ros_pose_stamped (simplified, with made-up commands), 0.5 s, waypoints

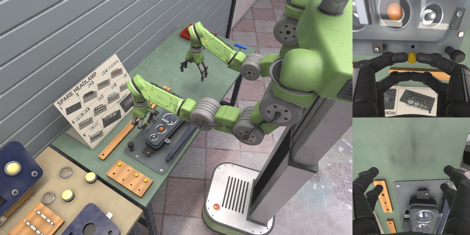R 466 -281 133, 0 1 -100, -97 25 0, 114, tips 19 -65 147, 18 65 147, -18 65 147, -18 -65 146. L 601 101 93, 0 1 -100, 20 98 0, 10, tips 19 14 130, 18 -13 131, -18 -6 129, -18 6 129. Base. Camera 215 751 1094, 20 -58 -79, -94 -33 0
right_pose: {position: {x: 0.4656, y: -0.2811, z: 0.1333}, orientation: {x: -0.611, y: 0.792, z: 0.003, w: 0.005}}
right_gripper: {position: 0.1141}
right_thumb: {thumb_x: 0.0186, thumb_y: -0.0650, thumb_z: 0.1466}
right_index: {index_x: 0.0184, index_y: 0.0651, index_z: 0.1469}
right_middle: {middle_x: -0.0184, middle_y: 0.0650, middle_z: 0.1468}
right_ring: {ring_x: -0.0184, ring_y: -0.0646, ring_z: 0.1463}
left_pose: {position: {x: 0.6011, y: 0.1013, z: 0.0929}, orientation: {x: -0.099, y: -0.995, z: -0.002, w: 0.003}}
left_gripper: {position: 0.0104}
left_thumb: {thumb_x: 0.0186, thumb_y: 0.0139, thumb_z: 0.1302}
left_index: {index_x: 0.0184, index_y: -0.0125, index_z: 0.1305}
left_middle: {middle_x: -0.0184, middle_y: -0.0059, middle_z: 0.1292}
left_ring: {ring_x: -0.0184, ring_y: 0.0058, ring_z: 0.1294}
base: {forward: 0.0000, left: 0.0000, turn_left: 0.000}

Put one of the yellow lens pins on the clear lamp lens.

right_pose: {position: {x: 0.4656, y: -0.2802, z: 0.1336}, orientation: {x: -0.610, y: 0.792, z: 0.001, w: 0.003}}
right_gripper: {position: 0.1144}
right_thumb: {thumb_x: 0.0188, thumb_y: -0.0657, thumb_z: 0.1467}
right_index: {index_x: 0.0184, index_y: 0.0651, index_z: 0.1466}
right_middle: {middle_x: -0.0184, middle_y: 0.0654, middle_z: 0.1470}
right_ring: {ring_x: -0.0184, ring_y: -0.0647, ring_z: 0.1463}
left_pose: {position: {x: 0.6006, y: 0.1022, z: 0.0857}, orientation: {x: -0.098, y: -0.995, z: -0.001, w: 0.000}}
left_gripper: {position: 0.0000}
left_thumb: {thumb_x: 0.0186, thumb_y: 0.0068, thumb_z: 0.1265}
left_index: {index_x: 0.0184, index_y: -0.0014, index_z: 0.1245}
left_middle: {middle_x: -0.0184, middle_y: 0.0030, middle_z: 0.1241}
left_ring: {ring_x: -0.0184, ring_y: -0.0031, ring_z: 0.1243}
